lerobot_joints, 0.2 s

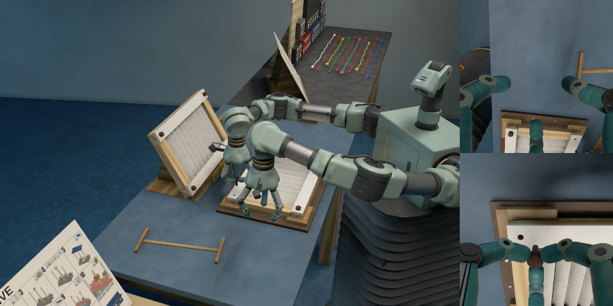R joints 87 46 -76 90 -139 128 -23, 539 -295 915, -1 -1 -100, -94 -34 1, 14, tips 0 -16 132, 12 7 132, -13 8 132. L joints 108 8 -92 60 -118 123 7, 586 42 1031, 0 0 -100, 100 -4 0, 68, tips 0 42 147, 37 -21 146, -36 -21 146. Torso joints 280. Base. Camera 1050 1111 1886, -28 -82 -50, -94 33 0
{"right_j1.pos": 86.9, "right_j2.pos": 45.6, "right_j3.pos": -75.6, "right_j4.pos": 89.6, "right_j5.pos": -138.5, "right_j6.pos": 128.5, "right_j7.pos": -22.7, "right_grip.pos": 10, "right_thumb_x.pos": 0.0, "right_thumb_y.pos": -15.9, "right_thumb_z.pos": 131.8, "right_index_x.pos": 11.9, "right_index_y.pos": 6.9, "right_index_z.pos": 131.9, "right_middle_x.pos": -13.4, "right_middle_y.pos": 7.6, "right_middle_z.pos": 132.4, "left_j1.pos": 107.9, "left_j2.pos": 8.5, "left_j3.pos": -91.9, "left_j4.pos": 59.6, "left_j5.pos": -117.9, "left_j6.pos": 123.1, "left_j7.pos": 7.2, "left_grip.pos": 48, "left_thumb_x.pos": 0.0, "left_thumb_y.pos": 42.0, "left_thumb_z.pos": 146.7, "left_index_x.pos": 36.8, "left_index_y.pos": -21.3, "left_index_z.pos": 146.3, "left_middle_x.pos": -36.2, "left_middle_y.pos": -21.0, "left_middle_z.pos": 146.1, "t1.pos": 280.3, "forward.pos": 0.0, "left.pos": 0.0, "turn_left.pos": 0.0}

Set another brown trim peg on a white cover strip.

{"right_j1.pos": 87.3, "right_j2.pos": 42.4, "right_j3.pos": -75.9, "right_j4.pos": 86.3, "right_j5.pos": -138.9, "right_j6.pos": 127.8, "right_j7.pos": -22.5, "right_grip.pos": 0, "right_thumb_x.pos": 0.0, "right_thumb_y.pos": -14.1, "right_thumb_z.pos": 131.0, "right_index_x.pos": 9.8, "right_index_y.pos": 6.4, "right_index_z.pos": 130.8, "right_middle_x.pos": -9.9, "right_middle_y.pos": 5.4, "right_middle_z.pos": 130.5, "left_j1.pos": 108.0, "left_j2.pos": 8.4, "left_j3.pos": -91.9, "left_j4.pos": 59.6, "left_j5.pos": -117.9, "left_j6.pos": 123.1, "left_j7.pos": 7.2, "left_grip.pos": 48, "left_thumb_x.pos": 0.0, "left_thumb_y.pos": 41.5, "left_thumb_z.pos": 146.6, "left_index_x.pos": 37.2, "left_index_y.pos": -21.2, "left_index_z.pos": 146.4, "left_middle_x.pos": -36.0, "left_middle_y.pos": -21.0, "left_middle_z.pos": 146.2, "t1.pos": 280.3, "forward.pos": 0.0, "left.pos": -0.1, "turn_left.pos": 0.0}
